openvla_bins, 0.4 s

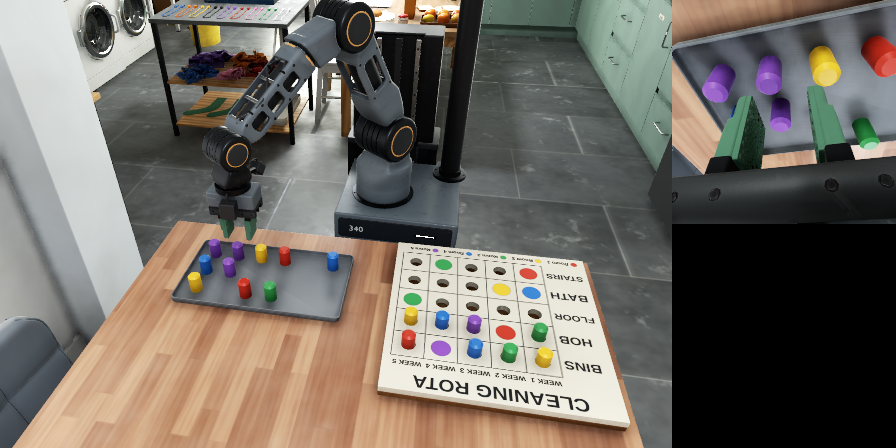R -200 11 1090, 2 81 59, 98 9 -16, 38. Base. Camera 1665, -1 -81 -59

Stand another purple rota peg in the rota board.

120 132 138 128 128 128 102 128 128 128
